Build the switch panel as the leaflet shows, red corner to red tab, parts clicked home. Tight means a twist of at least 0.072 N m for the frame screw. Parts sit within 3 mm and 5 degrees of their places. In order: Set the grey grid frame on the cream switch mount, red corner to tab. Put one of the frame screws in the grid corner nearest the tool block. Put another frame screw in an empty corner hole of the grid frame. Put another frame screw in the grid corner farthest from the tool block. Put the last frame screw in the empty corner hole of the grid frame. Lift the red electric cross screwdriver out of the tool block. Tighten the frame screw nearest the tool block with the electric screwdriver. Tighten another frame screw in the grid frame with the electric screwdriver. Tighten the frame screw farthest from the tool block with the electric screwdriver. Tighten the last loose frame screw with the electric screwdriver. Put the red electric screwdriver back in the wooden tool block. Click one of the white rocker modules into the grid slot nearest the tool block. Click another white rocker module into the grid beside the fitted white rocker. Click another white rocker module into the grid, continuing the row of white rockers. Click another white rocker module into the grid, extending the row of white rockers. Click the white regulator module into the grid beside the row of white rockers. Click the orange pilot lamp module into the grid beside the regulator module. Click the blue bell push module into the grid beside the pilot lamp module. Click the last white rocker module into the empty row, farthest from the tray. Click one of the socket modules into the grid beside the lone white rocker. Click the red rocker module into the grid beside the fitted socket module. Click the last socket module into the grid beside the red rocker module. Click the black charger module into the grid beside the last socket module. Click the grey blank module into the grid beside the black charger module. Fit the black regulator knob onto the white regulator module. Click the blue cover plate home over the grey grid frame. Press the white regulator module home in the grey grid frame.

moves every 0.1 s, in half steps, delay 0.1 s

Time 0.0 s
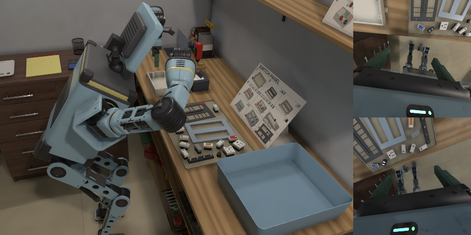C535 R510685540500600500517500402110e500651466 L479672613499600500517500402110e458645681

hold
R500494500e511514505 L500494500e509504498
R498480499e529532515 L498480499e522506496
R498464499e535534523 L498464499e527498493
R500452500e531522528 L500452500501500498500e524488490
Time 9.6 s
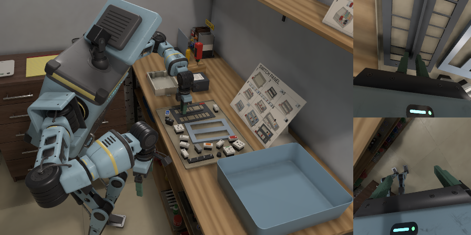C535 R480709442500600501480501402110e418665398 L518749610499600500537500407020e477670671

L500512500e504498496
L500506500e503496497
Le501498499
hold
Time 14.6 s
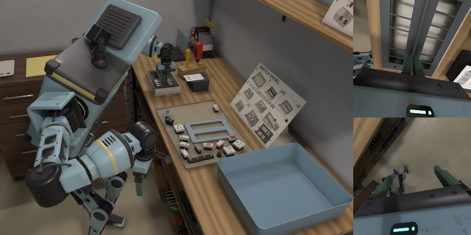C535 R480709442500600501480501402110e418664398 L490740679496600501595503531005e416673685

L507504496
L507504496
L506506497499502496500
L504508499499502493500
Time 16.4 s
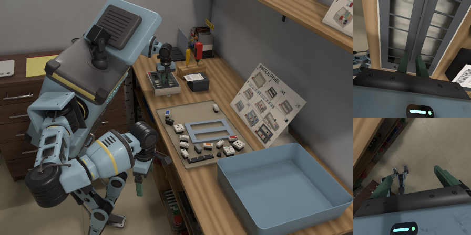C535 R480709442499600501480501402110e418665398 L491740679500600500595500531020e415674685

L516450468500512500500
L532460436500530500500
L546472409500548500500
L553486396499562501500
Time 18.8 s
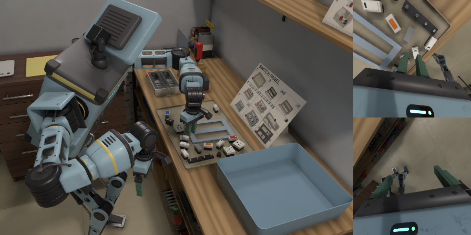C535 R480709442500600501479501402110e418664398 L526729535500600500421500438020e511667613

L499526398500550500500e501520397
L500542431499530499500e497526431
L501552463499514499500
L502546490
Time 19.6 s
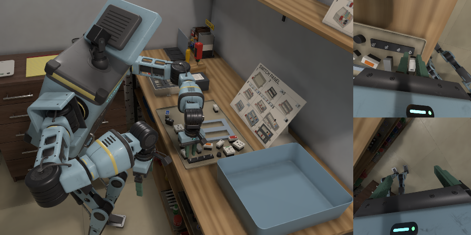C535 R480709442500600501480501402110e418665398 L525742516500600500406500466020e511676590

hold
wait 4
L504514504
L507528507
L506534506
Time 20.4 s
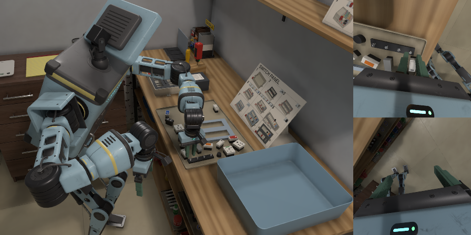C535 R480709442500600501480501402110e418664398 L526743516500600500406500466020e511676590

L503530500
L499520499
L499512499
hold
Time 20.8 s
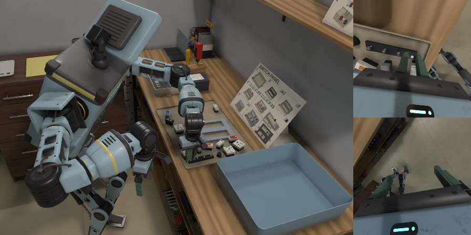C535 R480709442500600501479501402110e418665398 L526749517500600500406500466020e510680590

hold
L500500500500500500480
hold
hold
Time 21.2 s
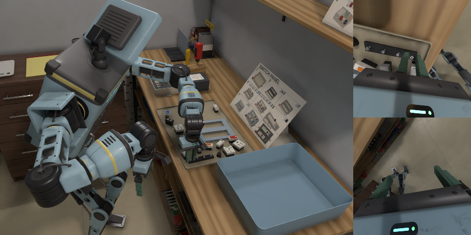C535 R480709442500600501480501402110e418665398 L526750516500600500406500466012e510680590

hold
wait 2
L500488500
L500472500
L501448501e503466506
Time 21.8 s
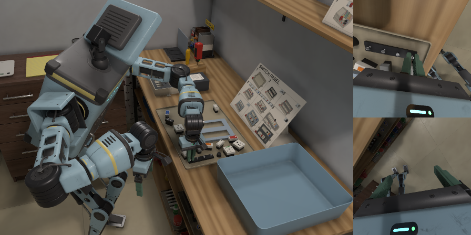C535 R480709442500600501480501402110e418665398 L526749516500600500406500466008e510680590

L500432506e504456510
L501432521500498500500
L499444545500494500500
L500458581500486500500
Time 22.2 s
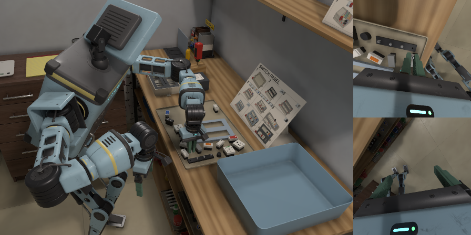C535 R480709442500600501480501402110e418665398 L526736519500600500406500466008e511672593

L499474609500478500500e497480606
L499486626500474500500e488486617
L498494630501472501500e476492625
L496498631500472503500e467496621
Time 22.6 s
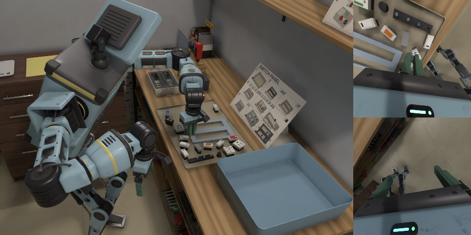C535 R480709442500600501480501402110e418664398 L526729540501600500412501452008e511668616

L495498630501472501500e457496617
L492498633501470501500e445498616
L489498633501470501500e437500611
L486498630501470501500e427502606
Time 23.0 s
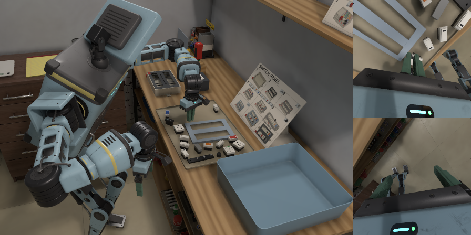C535 R480709442500600501480501402110e418664398 L525728569501600500425500434008e502667642

L486496630500472500500e418502599
L483496630500472500500
L481496630501470501500
L478498630503470500500
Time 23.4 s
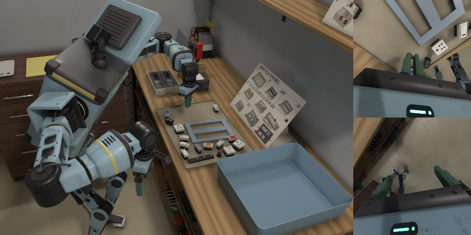C535 R480709442500600501480501402110e418664398 L522727598501600499441499419008e484668665

L476496628503472500500
L474496628501472501500
L472496630501472501500
L471496628500470500500
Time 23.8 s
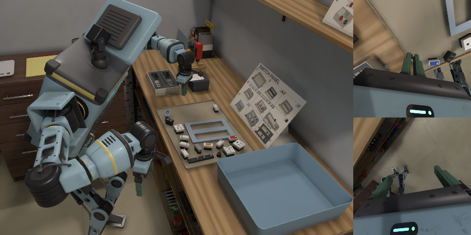C535 R480709442500600501480501402110e418664398 L518727626500600500461500408008e462670679

L468496625501470499500
Re500498500 L464496624503472500500e412512515
L462496625501472501500e419514511
L462496625500470500500e426512507
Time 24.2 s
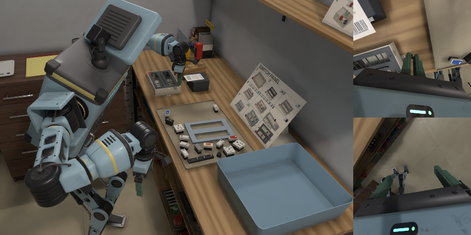C535 R480709442500600501479501402110e418664398 L511726654501600500482500402008e440671685

L459496625501470501500e435508502
L455498624501472501500e443506499
L454498619501472501500e453508498
L452496621503470500500
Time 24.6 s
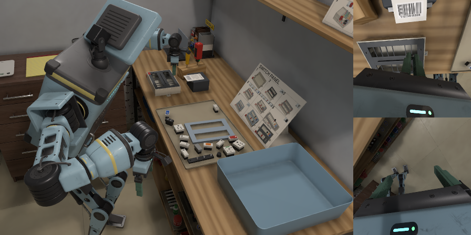C535 R480709442500600501480501402110e418663398 L502725682500600499504499400008e426674686

L451500619501472499500
L454510611500476500500
L459522598501482501500e494504500
L473540567503490500500
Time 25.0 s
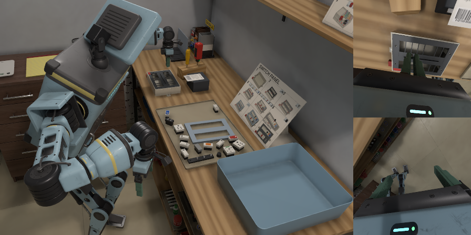C535 R480709442500600501480501402110e418663398 L492726708500600499525499403008e419674686

L488550537503494500500
L495546515
L500532503
L501516499
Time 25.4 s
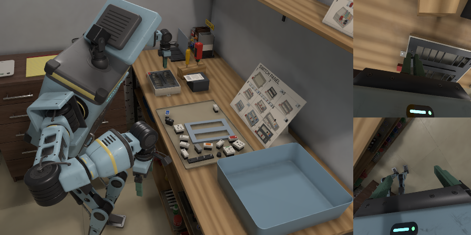C535 R480709442500600501479501402110e418663398 L488735718500600500531500405008e419675686

hold
hold
hold
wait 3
L501504501
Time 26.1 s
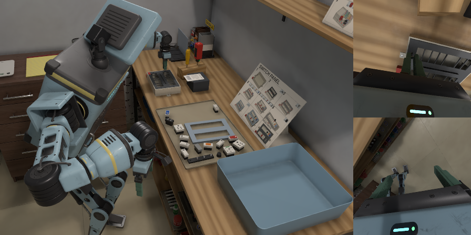C535 R480709442500600501480501402110e418663398 L488737718500600500531500405008e419675686

L501508501499500499500
L501510501
L500510500
L500512500
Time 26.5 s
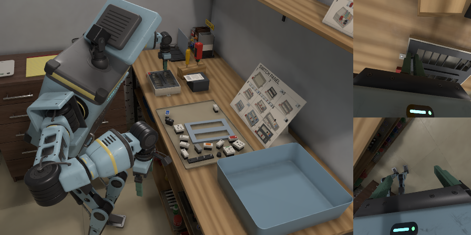C535 R480709442500600501480501402110e418663398 L488739719501600500531499405008e419675686

L500514500
L500510500
hold
L500500497
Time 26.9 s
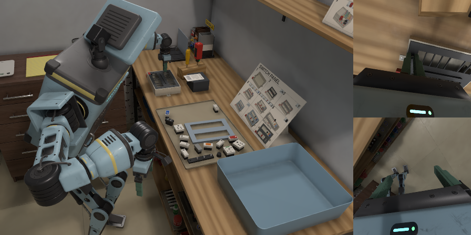C535 R480709442500600501480501402110e418663398 L488742719500600500531500405008e420675686

hold
hold
L500500497499500501511
hold
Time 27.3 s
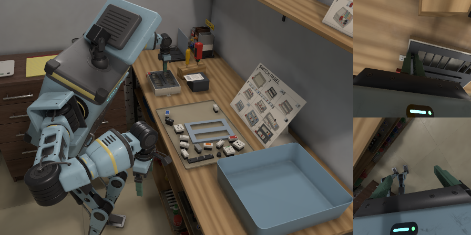C535 R480709442500600501480501402110e418663398 L488742719500600500531500405008e420675686

L500500497
hold
hold
hold
L500486500
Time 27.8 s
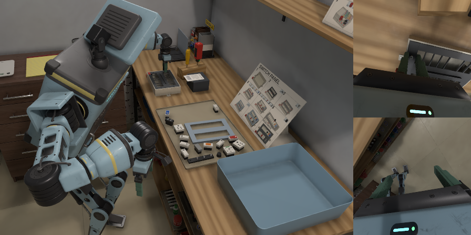C535 R480709442500600501480501402110e418663398 L488742718500600500531500405019e420675686

L500472497
L505460482500502500500e490502498
L511454462500506500500
L518460430500512500500
